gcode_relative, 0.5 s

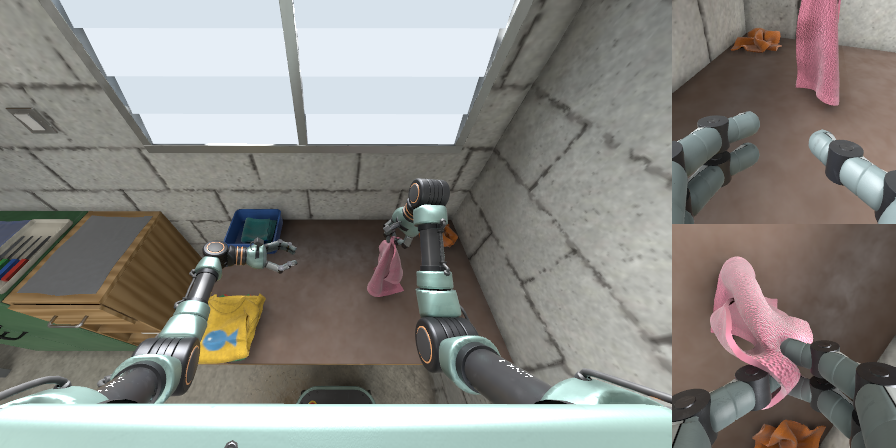R 555 -184 270, 14 14 -98, 83 53 19, 0, tips 0 -4 141, 12 5 144, -12 4 143. L 541 153 190, 20 -92 -34, -98 -21 0, 32, tips 0 25 146, 12 -24 146, -12 -24 146. Base. Head 0 50. Camera 132 1 858, 64 0 -77, 0 -100 0

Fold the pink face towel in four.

T1 G91 G1 X8.7 Y28.0 Z34.0 A8.4 B-0.3 C-12.3 S0.0
T2 G91 G1 X0.0 Y0.0 Z0.0 A0.0 B0.0 C0.0 S32.4
